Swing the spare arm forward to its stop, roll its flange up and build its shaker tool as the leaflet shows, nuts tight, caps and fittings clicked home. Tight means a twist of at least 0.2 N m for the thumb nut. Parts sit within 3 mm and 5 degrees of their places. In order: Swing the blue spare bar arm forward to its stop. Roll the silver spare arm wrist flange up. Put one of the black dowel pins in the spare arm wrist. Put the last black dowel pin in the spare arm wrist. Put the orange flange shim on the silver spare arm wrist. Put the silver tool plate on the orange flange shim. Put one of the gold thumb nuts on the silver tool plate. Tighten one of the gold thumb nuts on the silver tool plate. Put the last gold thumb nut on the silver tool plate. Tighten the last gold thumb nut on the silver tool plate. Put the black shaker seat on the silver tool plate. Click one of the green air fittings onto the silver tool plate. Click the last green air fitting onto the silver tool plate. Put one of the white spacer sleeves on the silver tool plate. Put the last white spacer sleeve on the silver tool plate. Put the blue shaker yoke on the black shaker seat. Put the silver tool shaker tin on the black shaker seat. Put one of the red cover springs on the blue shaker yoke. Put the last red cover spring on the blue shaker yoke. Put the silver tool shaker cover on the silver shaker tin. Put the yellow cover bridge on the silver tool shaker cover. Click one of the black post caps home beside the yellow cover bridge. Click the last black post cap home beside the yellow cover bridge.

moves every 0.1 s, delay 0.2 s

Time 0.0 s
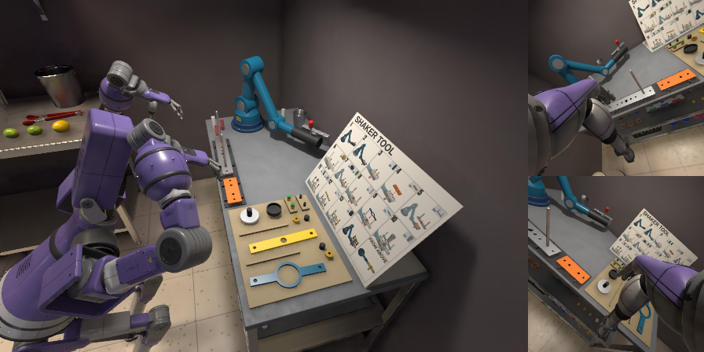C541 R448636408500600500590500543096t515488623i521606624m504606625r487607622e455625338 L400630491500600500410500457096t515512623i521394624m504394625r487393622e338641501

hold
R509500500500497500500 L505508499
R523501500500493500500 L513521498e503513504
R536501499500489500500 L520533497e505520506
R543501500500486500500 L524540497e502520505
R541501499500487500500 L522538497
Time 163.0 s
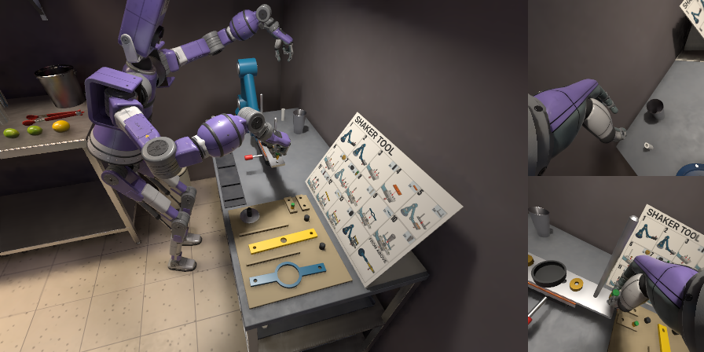C541 R511650459496598517597500523001t515537624i516560625m507545562r490542556e427612404 L525607604500600500402500519020t516478624i515428626m506457574r490460566e436592614

R500502500500500499500
R499505500501500498500
R499507499
R500507499
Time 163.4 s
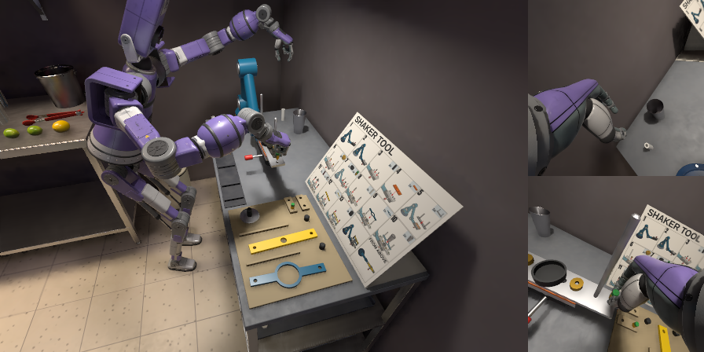C541 R511651459497598518597498524001t515537624i516560625m507545562r490542556e427613403 L525607604500600500402500519020t516478624i515428626m506457574r490460566e436592614

R500507500
R500507500
hold
hold
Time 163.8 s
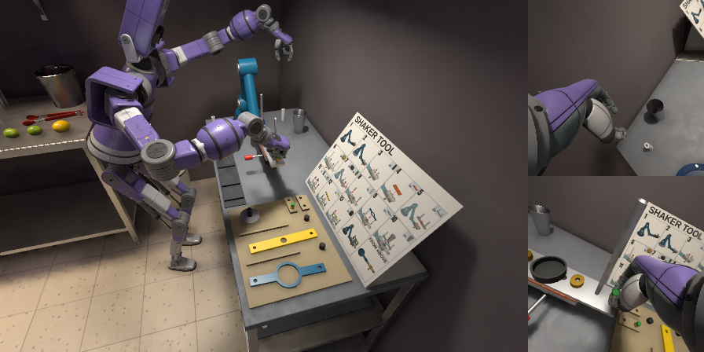C541 R511654459498598518597498524001t515537624i516560625m507545562r490542556e426614403 L525607604500600500402500519020t516478624i515428626m506457574r490460566e436592614

hold
R500505500
R500509500
R500507500
R500504500
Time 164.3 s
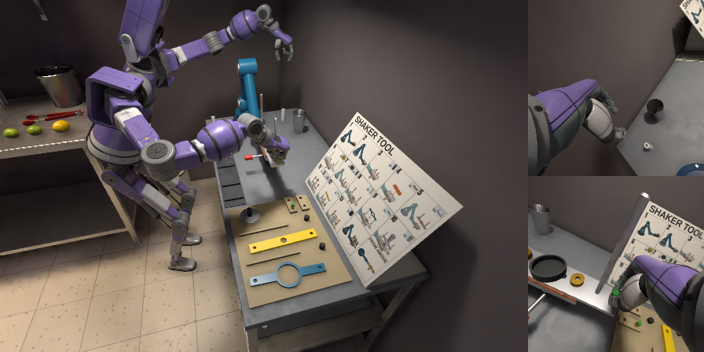C541 R511655459498598518597498523001t515537624i516560625m507545562r490542556e426615403 L525607604500600500402500519020t516478624i515428626m506457574r490460566e436591614

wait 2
R500501500
R500498500
R500498500
Re500495499
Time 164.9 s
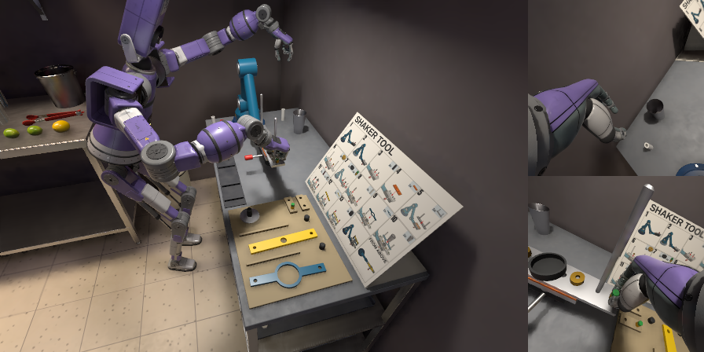C541 R511656459498598518597498523001t515537624i516560625m507545562r490542556e426615403 L525607604500600500402500519020t516478624i515428626m506457574r490460566e436592614

hold
hold
hold
Rt501508497i501491497
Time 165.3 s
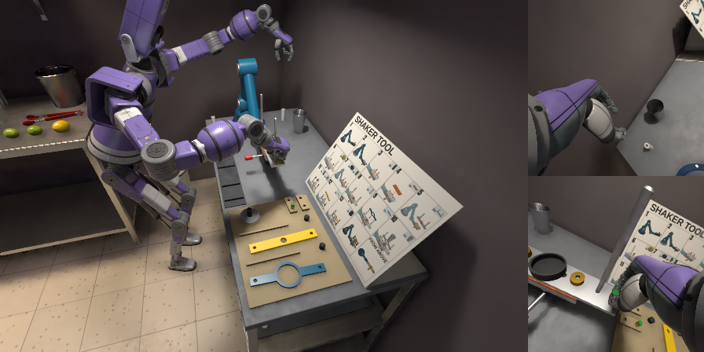C541 R511655459498598518597498524001t515537624i516560625m507545562r490542556e426614403 L525607604500600500402500519020t516478624i515428626m506457574r490460566e436591614

Rt500501500i500500501
Rt500499500i500501500
Rt500499500i500502500
Rt500498499i500502499
Rt501498500i500502500
Rt500491500i499507500m500499504r500499504
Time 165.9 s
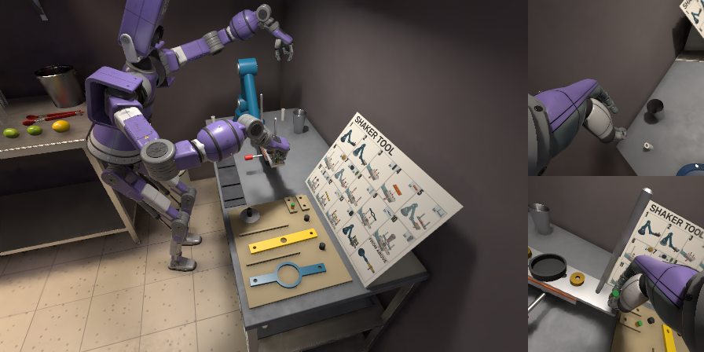C541 R511655459498598518597498524004t515534625i516562626m507545562r490542556e426614403 L525607604500600500402500519020t516478624i515428626m506457574r490460566e436591614

Ri499505500r500499505
Rm500499508r500499505
Ri500501500m500500505r500499506
Rr500499505
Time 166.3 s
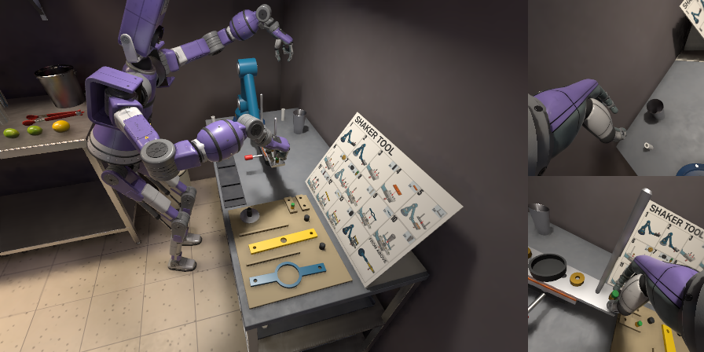C541 R511655459498598518597498523014t515527624i515568626m507544566r490541560e426614403 L525607604500600500402500519020t516478624i515428626m506457574r490460566e436591614

Rm500500502r500499504
Rm499500502
hold
Rm500500502
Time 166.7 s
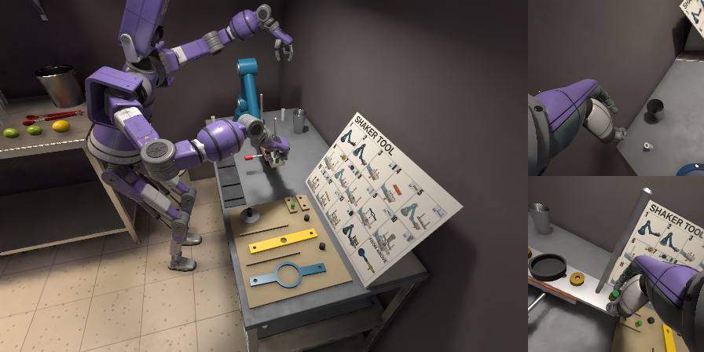C541 R511655459498598518597498523016t515525624i515568626m506544571r490540566e426614403 L525607604500600500402500519020t516478624i515428626m506457574r490460566e436591614

Rm500500502
R502497497498500500500m500500502
R505492491494500499500
R509498482489500497500m500500501
R514514473485500497500
R517527466482500497500
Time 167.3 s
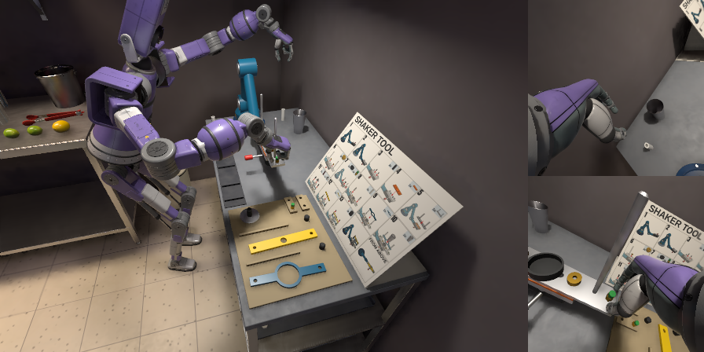C541 R513653456499599512597498524016t515525624i515568626m506543574r490540566e427612404 L525607604500600500402500519020t516478624i515428626m506457574r490460566e436591614

R519532464482499496500
R519534463481499495500
R519532464481500495500
R515532471484500496500
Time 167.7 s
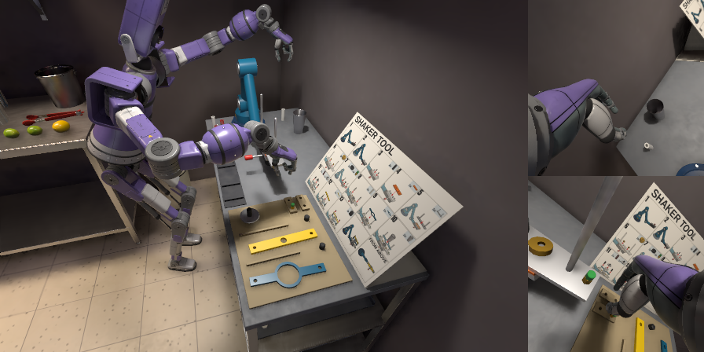C541 R520664440504599487597499525016t515525624i515568626m506543574r490540566e429615406 L525607604500600500402500519020t516478624i515428626m506457574r490460566e436591614

R510531482489500497500
R505526491
R502512497498500499500
hold
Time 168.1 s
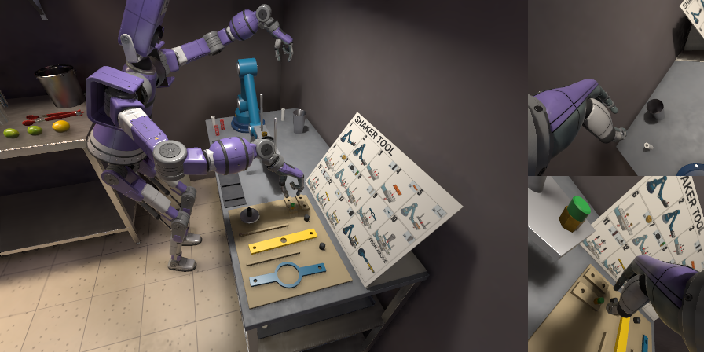C541 R526678429508594468597500525016t515525624i515568626m506543574r490540566e431620409 L525607604500600500402500519020t516478624i515428626m506457574r490460566e436591614

R499500501
hold
R500506500e501498500
R500514500
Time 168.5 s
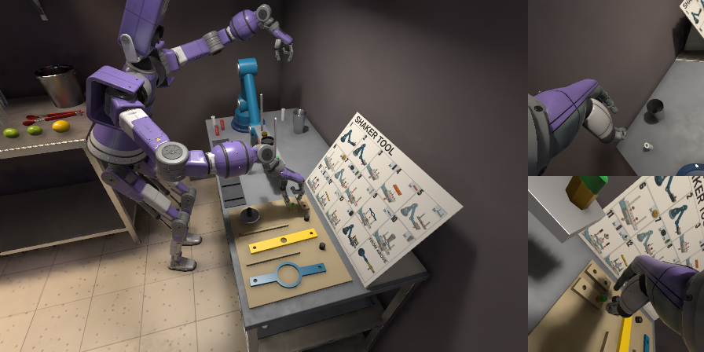C541 R526679429509594467597500525016t515525624i515568626m506543574r490540566e431620409 L525607604500600500402500519020t516478624i515428626m506457574r490460566e436591614

R500520500
R500521500
R500515499
R500507500
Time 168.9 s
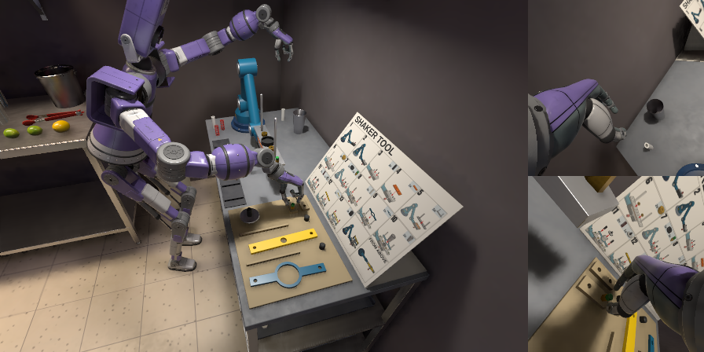C541 R526685429508594467597500525016t515525624i515568626m506543574r490540566e431623411 L525607604500600500402500519020t516478624i515428626m506457574r490460566e436592614

hold
hold
R500500500
Rt500505500i500494500
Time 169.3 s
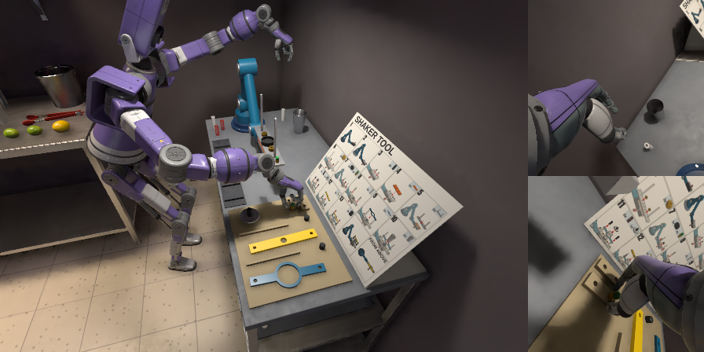C541 R526688429509594467597500525016t515525624i515568626m506543574r490540566e431623411 L525607604500600500402500519020t516478624i515428626m506457574r490460566e436591614

hold
Rt500505500i500494500
Rt500504500i500494500
Rt500504500i501494500
Rt500504500i501493500
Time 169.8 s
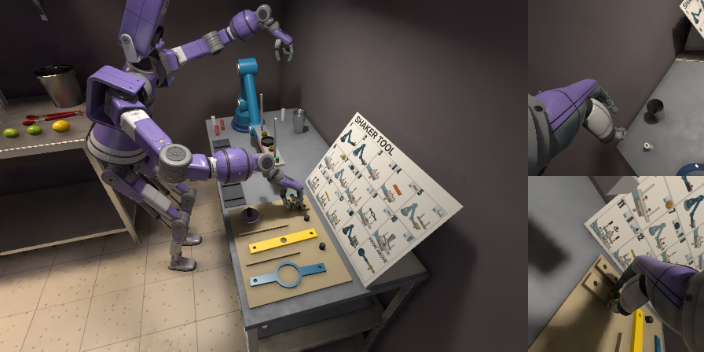C541 R526688428509594467597500525007t515531624i515562626m506543574r490540566e431623411 L525607604500600500402500519020t516478624i515428626m506457574r490460566e436592614

Rt500504500i501493500
Rt500504499i500494498
Rt501510496i502489495m500500498r500501498
Rt502516494i503483492m500500497r500500497
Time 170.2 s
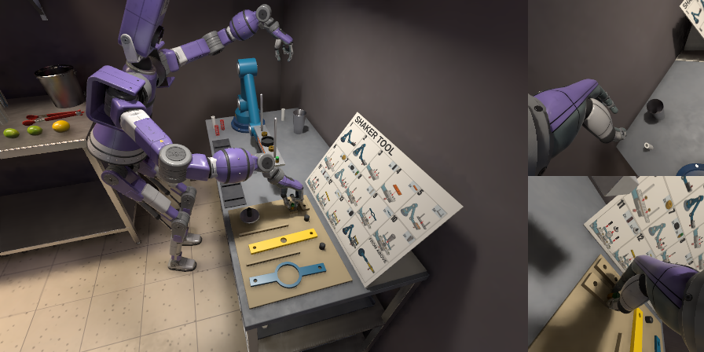C541 R526688429509594467597500525003t515532625i516558627m506543574r490540566e431623411 L525607604500600500402500519020t516478624i515428626m506457574r490460566e436592614

Rt501517494i503483493
Ri503483493m500500497r500500497
Rm500500497r500500497
Rm500500497
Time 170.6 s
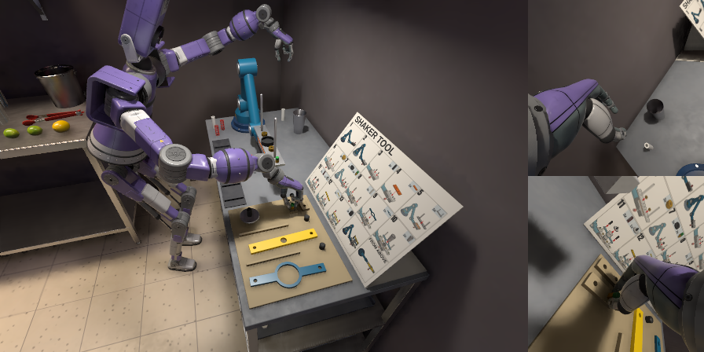C541 R526688428509594467597500525002t515534624i516557625m506544571r490540563e431623411 L525607604500600500402500519020t516478624i515428626m506457574r490460566e436592614

Rm500500497r500500497
R500491502
R500475505t502517494m500500497r500501497
R499460511
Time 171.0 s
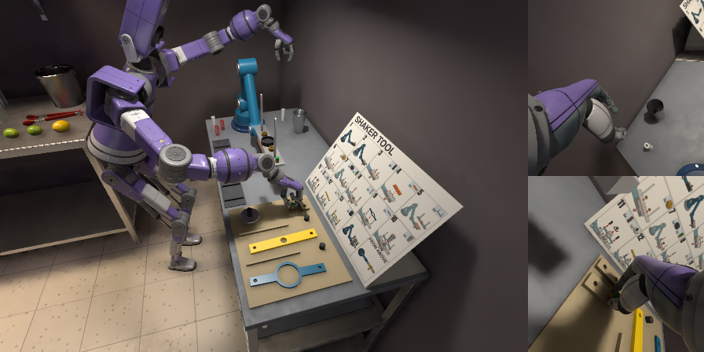C541 R526687429509594467597500525002t515534624i516557625m506544568r490540559e431623411 L525607604500600500402500519020t516478624i515428626m506457574r490460566e436592614

R498453517m500500497
R499448520m500500497r500501499
R499448521e508478501
R499449522
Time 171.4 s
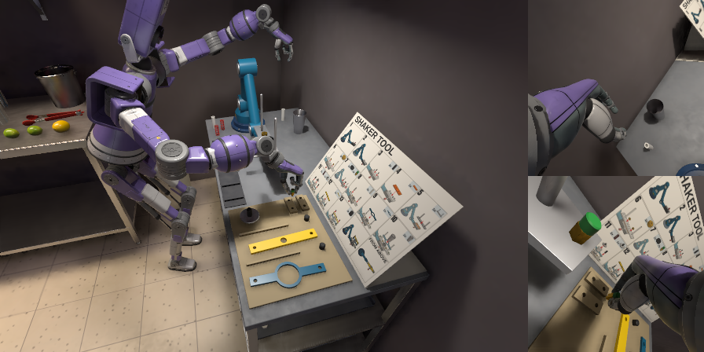C541 R526668435509594467597499525002t515534624i516557625m507544564r490541557e432617409 L525607604500600500402500519020t516478624i515428626m506457574r490460566e436591614

R499450522m500501499r499501499
R499449522
R499447522
R499450521e513477512
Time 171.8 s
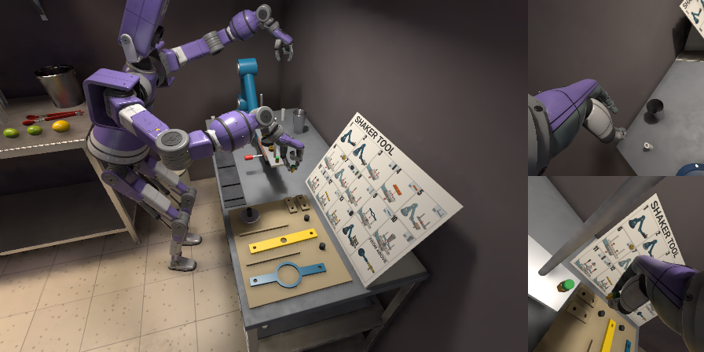C541 R525646444509594467597499525002t515534624i516557625m507545563r490543556e436608411 L525607604500600500402500519020t516478624i515428626m506457574r490460566e436591614

R499447521e513474514
R498450523e514474517
R498451526
R494461533
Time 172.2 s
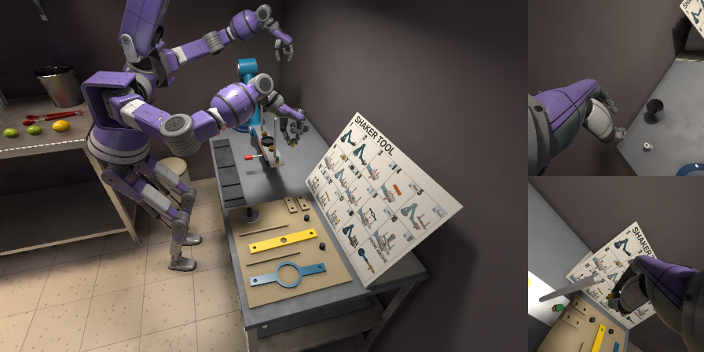C541 R525624454509594467597500525002t515534624i516557625m507545563r489543556e441598417 L525607604500600500402500519020t516478624i515428626m506457574r490460566e436591614

R490473542500501500500
R487486549
R485494552
R484497553e513493530
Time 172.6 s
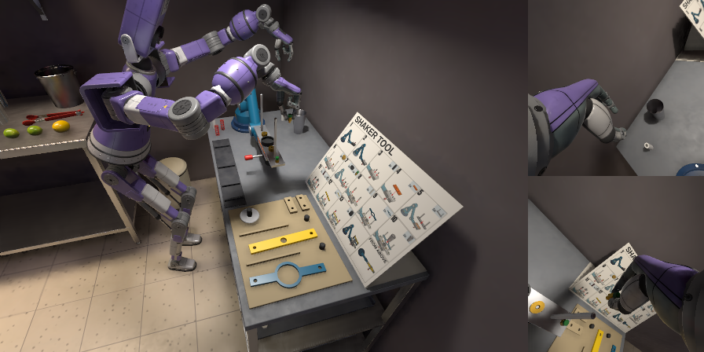C541 R521612471508594467597500524002t515534624i516557625m507545563r489543556e447591427 L525607604500600500402500519020t516478624i515428626m506457574r490460566e436592614

R485498552e512491532
R484498553e511492534
R484499553e510494537
R485498552e508493539
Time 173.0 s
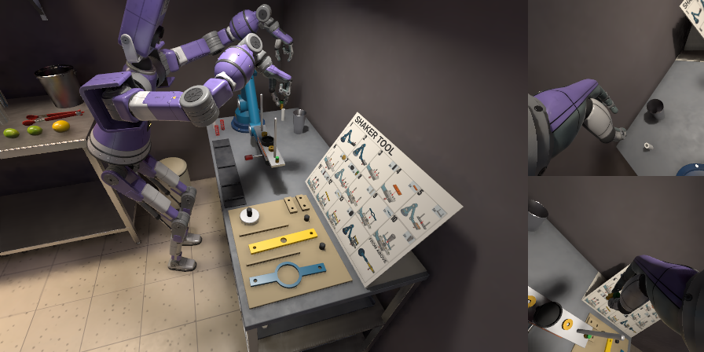C541 R514611494508594467597500524002t515534624i516557625m507545563r489543556e453588441 L525607604500600500402500519020t516478624i515428626m506457574r490460566e436592614

R484499553t503516495
R484500552e503489541
R483501553e500484543
R483510544
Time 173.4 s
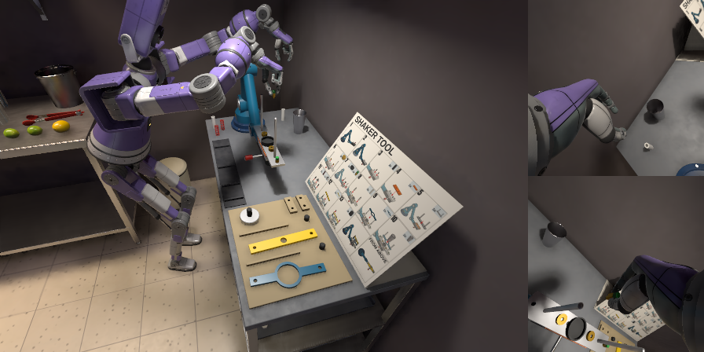C541 R508611516508594467597500524002t515534624i516557625m507545563r489543556e455585458 L525607604500600500402500519020t516478624i515428626m506457574r490460566e436592614

R482527530
R484543514
R486550500
R487552493e503527486
